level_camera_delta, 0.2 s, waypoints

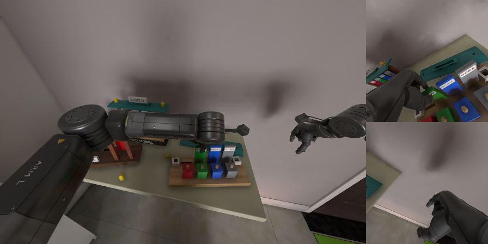R 475 381 366, 0 100 0, 33 0 94, 37, tips 15 11 124, 15 83 126, 6 43 74, -10 40 66, -21 39 59. L 74 381 349, -1 100 3, 6 3 -100, 2, tips 15 -36 124, 16 -60 125, 7 -45 63, -10 -43 56, -22 -42 51. Base. Camera 501, 0 58 82, 100 0 0

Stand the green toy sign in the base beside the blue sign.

R500500500500500500499t500500500i500500500m500500500r500500500l499500500 L500500500500500500503t500502500i500498500m500500500r500500500l500500500 B500500500
